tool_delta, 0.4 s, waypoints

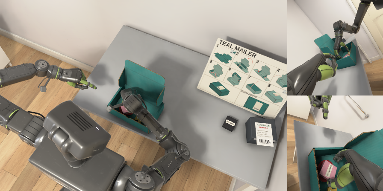R -63 1272 645, 5 100 1, -26 0 96, 62, tips 15 8 125, 24 85 125, 6 85 125, -10 40 66, -21 39 59. L -272 1219 707, 47 88 -5, -88 47 6, 0, tips 33 -78 95, 29 -110 122, 5 -40 64, -10 -38 59, -22 -37 55. Base. Camera 2136, 1 88 48, 100 -1 0

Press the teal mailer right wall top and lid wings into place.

R480450452500500500501t500500500i500501500m500501500r500500500l500500500 L500500500t500500501i499500500m500500500r500500500l500500500 B500500500
